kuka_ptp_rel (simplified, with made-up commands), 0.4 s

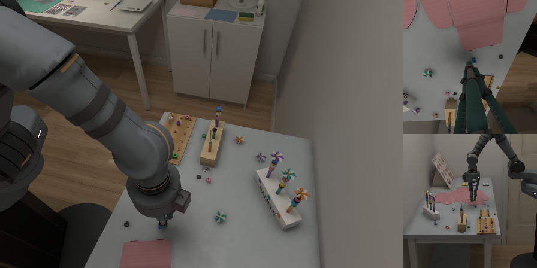R joints 27 -9 24 124 -10 38 37, 487 -164 65, 0 0 -100, -90 -43 0, 14. Torso joints 692. Base. Camera 536 -385 647, 12 63 -77, 99 -17 1

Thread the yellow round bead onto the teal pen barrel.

PTP_REL {A1 -8.08, A2 -1.54, A3 -1.80, A4 -12.04, A5 -4.66, A6 16.35, A7 5.01}
GRIP(0.3)
